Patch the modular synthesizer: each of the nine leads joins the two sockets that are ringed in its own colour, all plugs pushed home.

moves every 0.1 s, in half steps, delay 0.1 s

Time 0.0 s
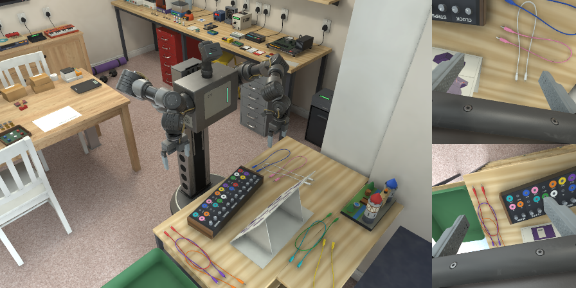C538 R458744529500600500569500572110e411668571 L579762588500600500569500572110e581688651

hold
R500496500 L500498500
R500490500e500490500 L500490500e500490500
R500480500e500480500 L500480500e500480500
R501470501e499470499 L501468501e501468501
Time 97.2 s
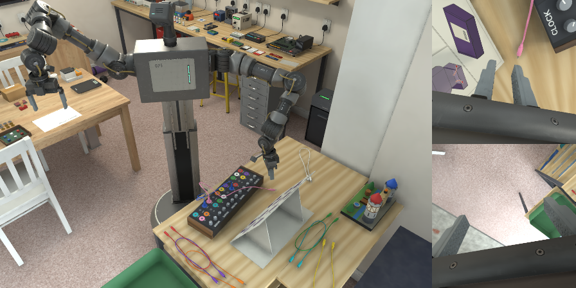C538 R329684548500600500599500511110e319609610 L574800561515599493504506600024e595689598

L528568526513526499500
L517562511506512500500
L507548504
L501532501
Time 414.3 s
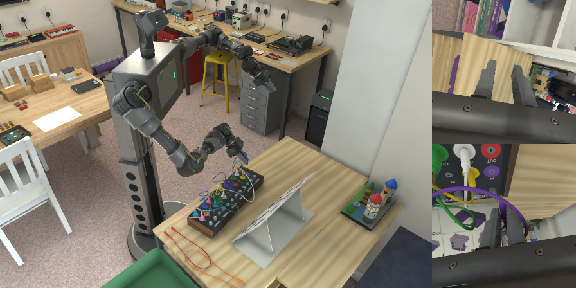C538 R542798585560577478538497592010e472748529 L588749693568571481554434449024e498685751

R499530493
R500516497
R499506499
hold
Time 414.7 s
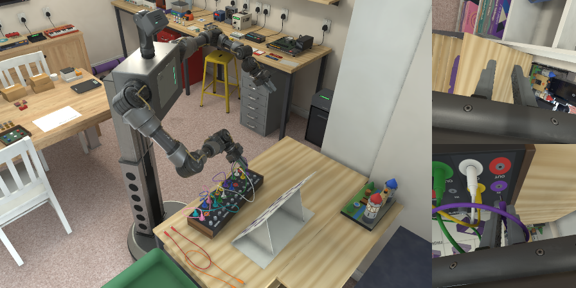C538 R542803584560577478538497592010e471748529 L588749693568571481554434449024e498685751

hold
hold
R500506500501500501500
R499514501
R499516501
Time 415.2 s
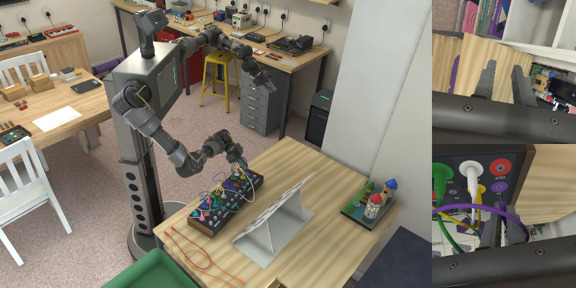C538 R541804584560577478538497592010e471749529 L588749693568571481554434449024e498685751

R500512500
R500510500
R500510500
R499510499
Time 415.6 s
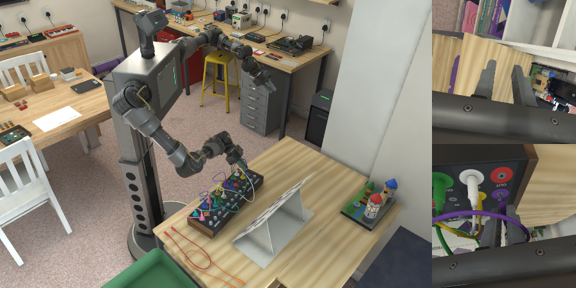C538 R541807584560577478538497592010e471749530 L588749693568571481554434449024e498685751

R499508499
R500508500500500503500
R500504500
hold
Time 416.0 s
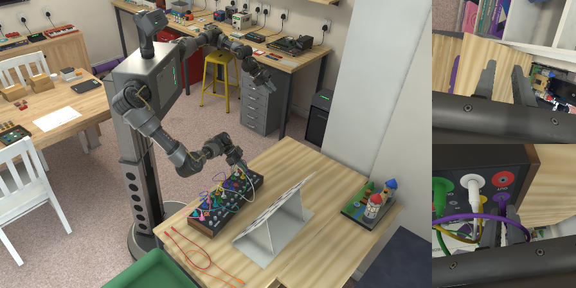C538 R541808584559577478538497592010e471749530 L588749693568571481554434449024e498685751

hold
R500512500
R500518500
R500522500
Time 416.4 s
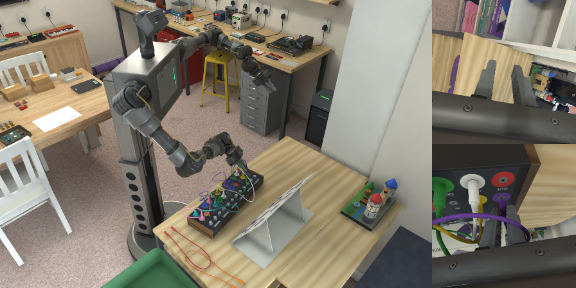C538 R541809584560577478538497592010e471749530 L588749693568571481554433449024e498685751

R500524500
R500528500
R500526500
hold
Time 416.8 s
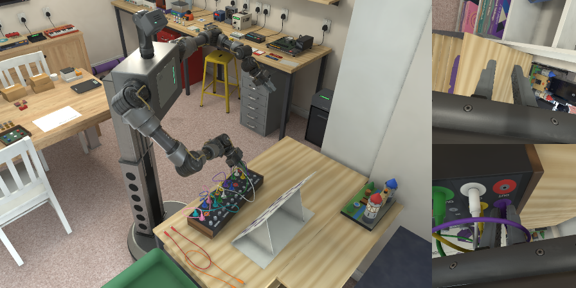C538 R541811584560576477538497592010e471749531 L587749693568570481554433449024e498685751

hold
R500508500
R500500500
R500498500
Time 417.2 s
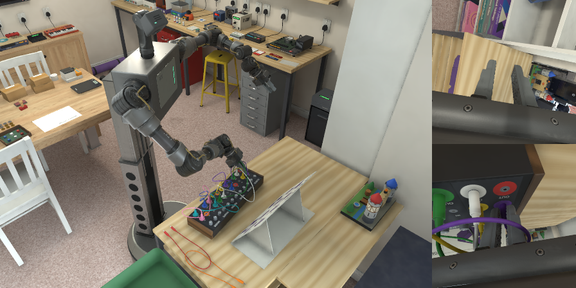C538 R541811584560577477538497592010e471749531 L588749693568571481554434449024e498685751

hold
hold
hold
hold
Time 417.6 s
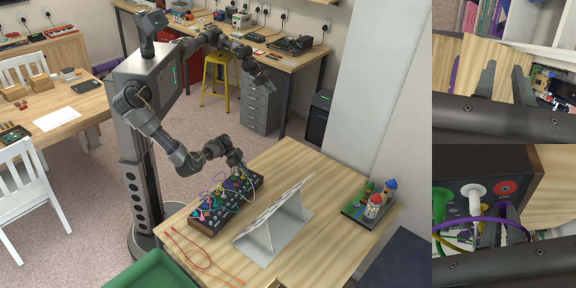C538 R541811584559578478538497592010e471750531 L588749693568571481554433449024e498685751

R499498501500500500515
hold
hold
hold
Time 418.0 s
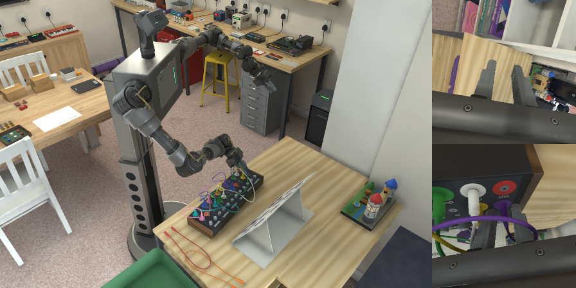C538 R541811584559578478538497592025e471750531 L588749693568571481554434449024e498685751

hold
hold
R490486501
R479472507
R465454512
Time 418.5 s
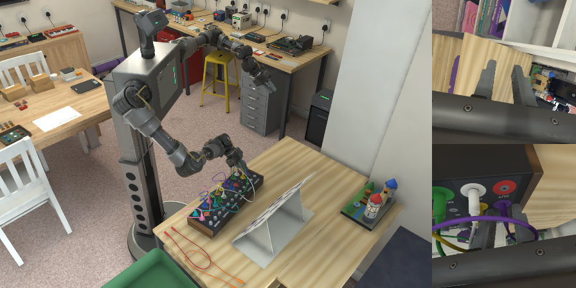C538 R539808585559578478538497592025e470750530 L588749693568571481554434449024e498685751

R450438518
R439420524503498497500
R436412524506494492500
R453426501517482480500
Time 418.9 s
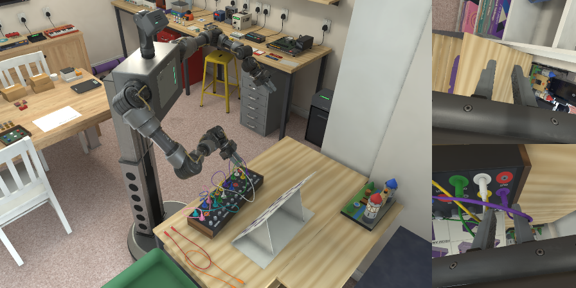C538 R528793589562576481536494593025e470748525 L588749693568571481554433449024e498685751

R470444476530470473500
R479462433540462483500e510394330
R481472401545458497500e453398307
R470478387544460513500e414402316
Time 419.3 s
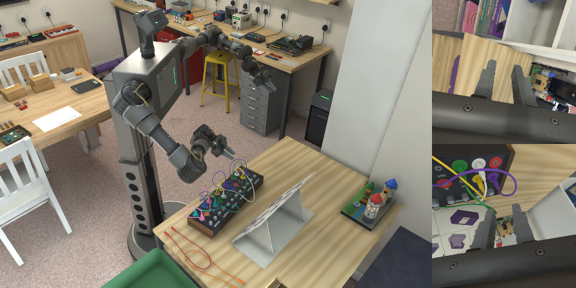C538 R523784581572569511514470595025e472729494 L588749694568571481554434449024e498685751

R453482384539464526500e408392341
R437488382534470537500e413386372
R429496385528478545500
R423502388524484552500
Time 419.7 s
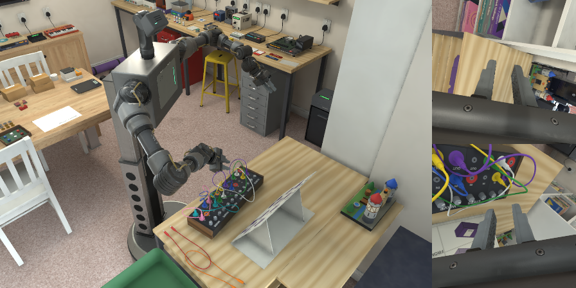C538 R511780554548574547502445584025e453707466 L588749693568571481554433449024e498685751

R419506386521490555500
R413506386517496557500
R409508388514502559500e452448471
R407512392514508562500
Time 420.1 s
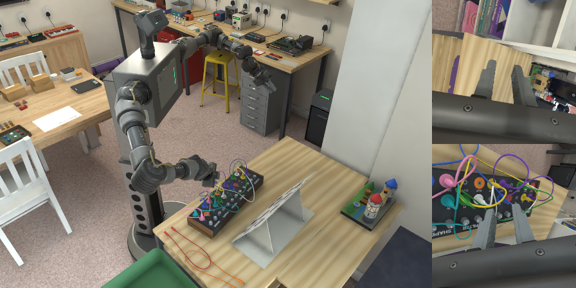C538 R494782531515580558522440577025e440695457 L588749693568571481554434449024e498685751

R410514395512514567500
R413524403508518568500
R417536410504520566500
R419560423497518565500
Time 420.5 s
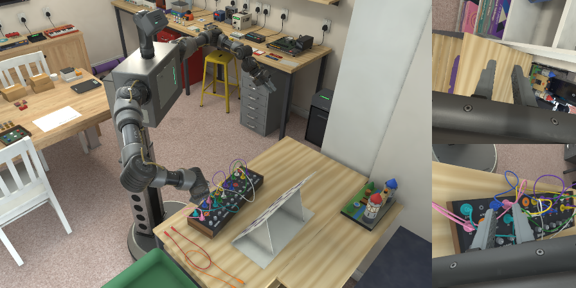C538 R478785514489577563552450569025e437693456 L588749693568571481554434449024e498685751

R420580436491514562500e559538526
R428592456485506554500
R437592473480498542500
R448582487481494532497
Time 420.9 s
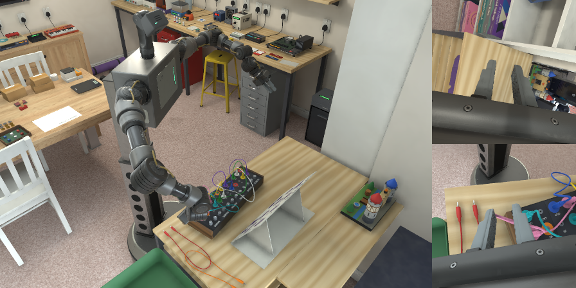C538 R462802502464572560571480567025e449703463 L588749693568571481554434449024e498685751

R456566493483492523509
R468548496489492514500
R477534497491494508500
R489520500496496504500
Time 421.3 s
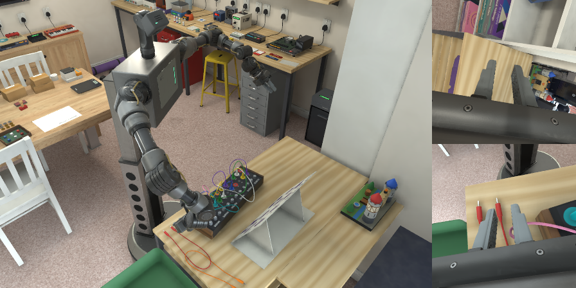C538 R454815500450571550570498572024e455712469 L588749693568571481554434449024e498685751

hold
hold
hold
hold
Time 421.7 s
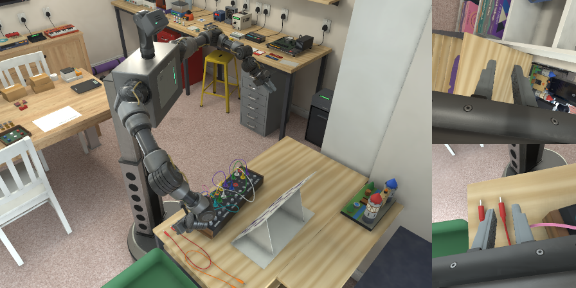C538 R453816501449571549569500573024e456713470 L588749693568571481554434449024e498685751

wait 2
R494508503
R489518506
R483526506
R482530507
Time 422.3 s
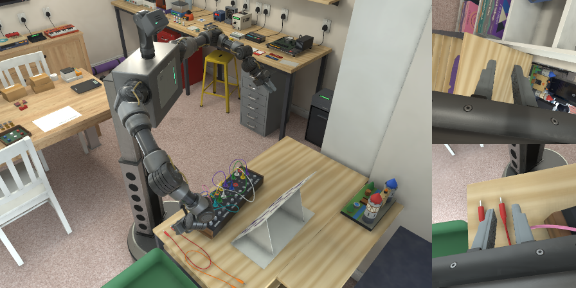C538 R452819501449571549569500573024e455715471 L588749693568571481554434449024e498685751

R484532507
R491528503
R496524501
R499518501500500500476
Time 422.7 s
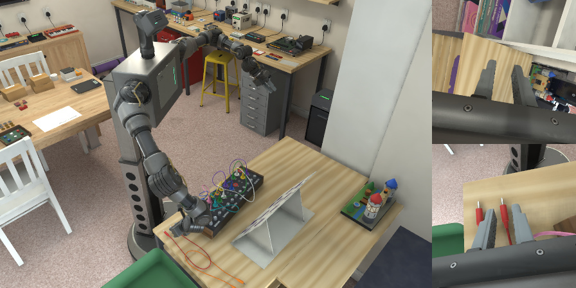C538 R449825502449571549569500573024e455719473 L588749693568571481554434449024e498685751

R499510501
R500504500
hold
hold
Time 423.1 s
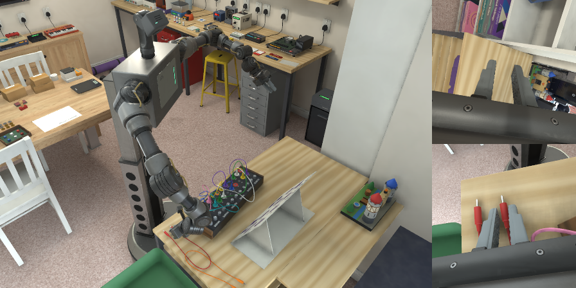C538 R449827502449570549569500573010e456721474 L588749693568571481554433449024e498685751

hold
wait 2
R504488501
R507472499499502499500
R510450493500502497500
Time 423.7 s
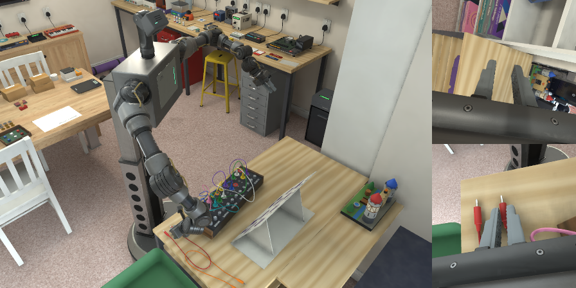C538 R449824502449571549569500572010e455718472 L588749693568571481554434449024e498685751

R513434490500504497500
R517424486501504496500
R521420482501502490500
R530414479503498477500
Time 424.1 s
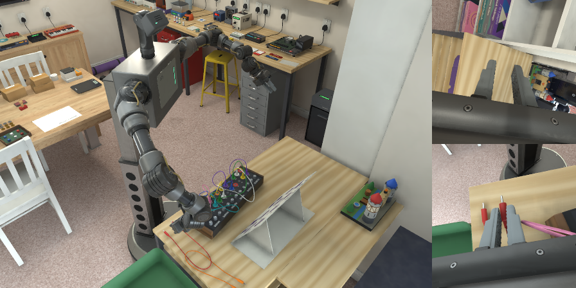C538 R452811500453573550570497571010e449707464 L588749693568571481554434449024e498685751

R540406472503494463500
R547396468503492452500
R553386465503492446500
R551384466503490446500
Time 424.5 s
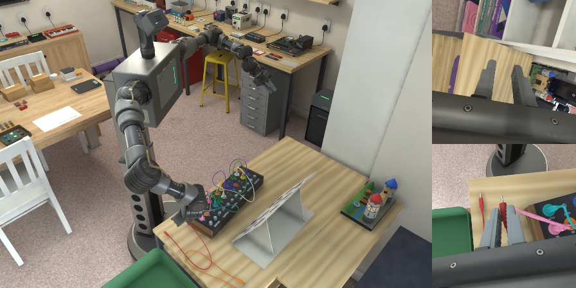C538 R461791494473583549563477574010e431690454 L588749693568571481554434449024e498685751

R548388472503490449500
R541398479505490456500
R534406486506488463500
R528408492506486466500
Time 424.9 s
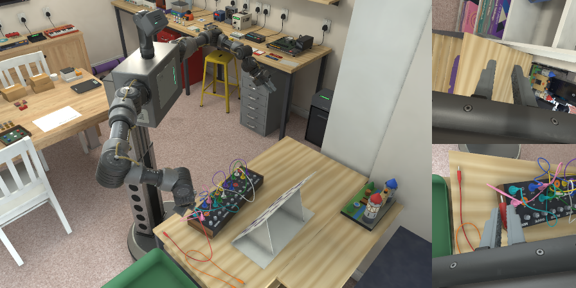C538 R471765488501586551544454577010e414680451 L588749693568571481554433449024e498685751

R527408496504484468500
R523408497504484468500
R523408500504486468500
R521406502504486468500
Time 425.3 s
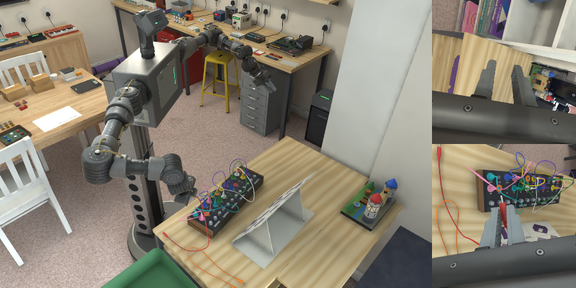C538 R476748487514583554525445579010e404677451 L588749693568571481554434449024e498685751

R523406500506484469500
R523406500504484468500
R525406500504486468500
R525414503504486468500
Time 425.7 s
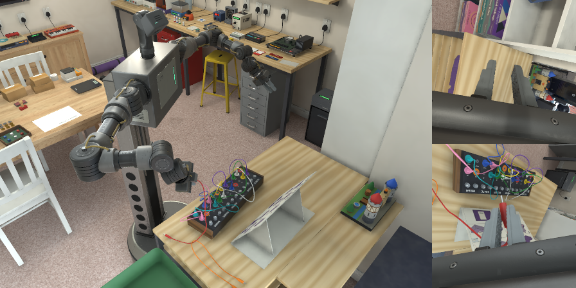C538 R481728487527577558503439579010e399675452 L588749693568571481554434449024e498685751

R527426504503488469500
R528438503497492472500
R533446502492498474500
R537452503490500476500
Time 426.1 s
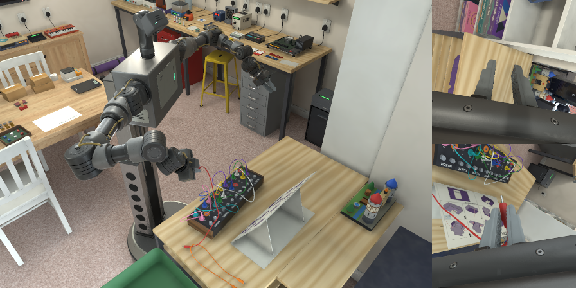C538 R487712488539570560483442580010e397673452 L588749693568571481554434449024e498685751

R538456505489500474500
R540458506489500474500
R540458506489502474500
R531466506492502480500
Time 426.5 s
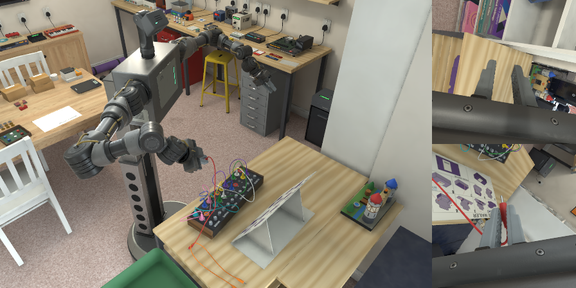C538 R494704489550567555474451583010e398673452 L588749693568571481554434449024e498685751

R523474503494500486500
R511488500497500491500
hold
R500500500
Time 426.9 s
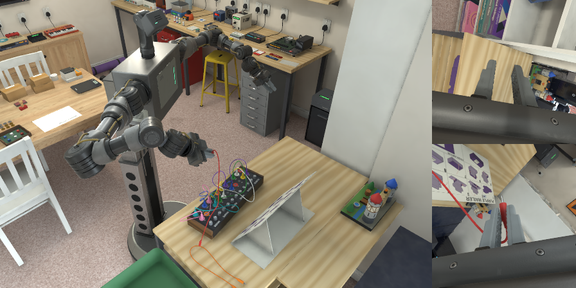C538 R498700489556564552470457585010e398672452 L588749693568571481554434449024e498685751

hold
hold
hold
hold
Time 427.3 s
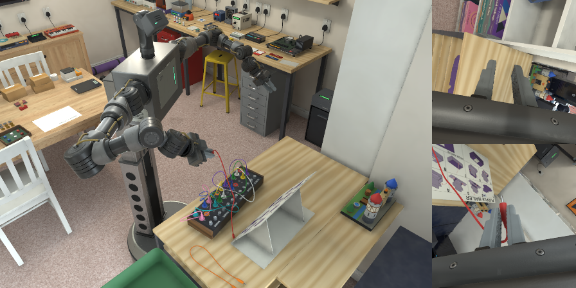C538 R498700490557564552470457585010e398672452 L588749693568571481554434449024e498685751

hold
hold
hold
hold
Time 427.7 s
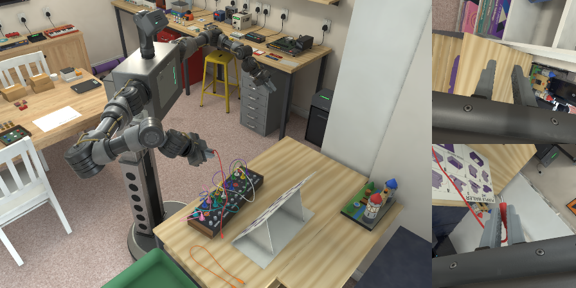C538 R498700489557564552470457585010e398672452 L588749693568571481554434449024e498685751

hold
hold
hold
hold
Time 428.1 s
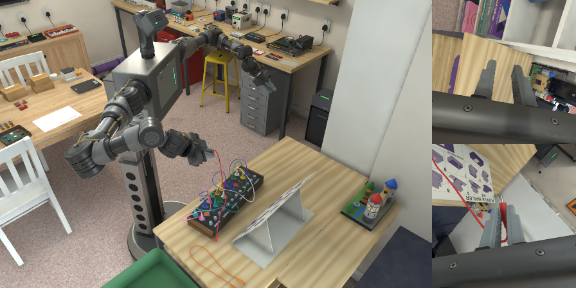C538 R498700490557564552470457585010e398672452 L588749693568571481554434449024e498685751

hold
hold
hold
R501498501
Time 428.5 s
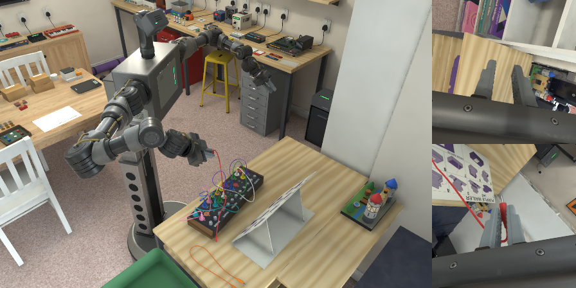C538 R498700490557564552470457585010e398672452 L588749693568571481554434449024e498685751

R503496503
R504490507
R508484511
R513478518501498499500
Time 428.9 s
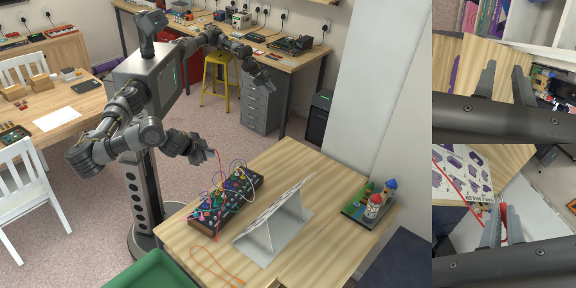C538 R499699490557564552470457585010e399672452 L588749693568571481554434449024e498685751

R517472523503494500500
R520466528506492500500
R525462537508490500500
R532458544510488499500
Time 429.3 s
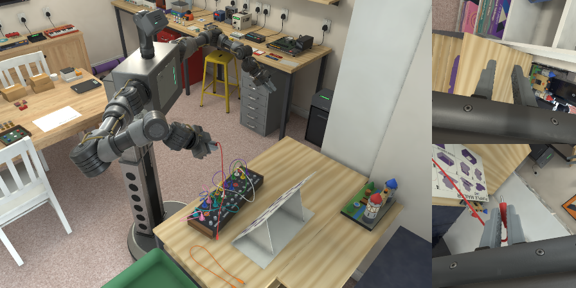C538 R503692496554562556467454583010e406670451 L588749693568571481554434449024e498685751

R538456553511486500500
R545454560510486499500
R550456565510488499500
R558458570507492499500
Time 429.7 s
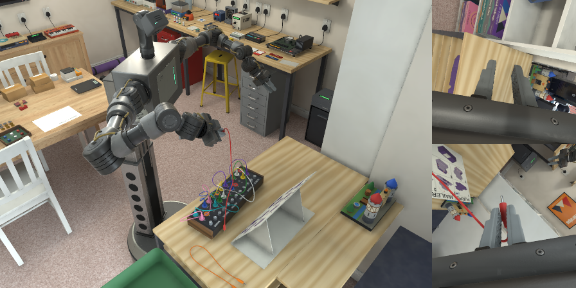C538 R511683507549558566459449575010e420666452 L588749693568571481554434449024e498685751

R562464574503494497500e578472513
R567468577501496496500
R569474578501496496500
R573480583
